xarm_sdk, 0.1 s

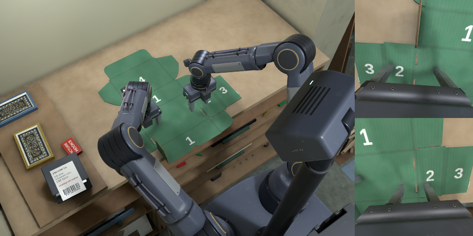R 490 -100 35, 0 0 -100, 0 -100 0, 52. L 521 119 15, 1 0 -100, 1 -100 0, 110. Base. Camera -183 433 1239, 46 -30 -83, -55 -83 -1
right.set_servo_cartesian([490.0, -99.5, 35.4, -179.9, 0.1, 0.1])
right.set_gripper_position(405)
left.set_servo_cartesian([520.6, 118.9, 14.7, 180.0, -0.4, 0.5])
left.set_gripper_position(849)
base.move(0.0, 0.0, 0.0)

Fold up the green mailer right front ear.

right.set_servo_cartesian([456.9, -141.6, 46.2, -179.9, 0.1, 0.1])
right.set_gripper_position(152)
left.set_servo_cartesian([518.1, 118.9, 1.9, 180.0, 0.1, 0.5])
left.set_gripper_position(850)
base.move(0.1, -0.1, 0.0)
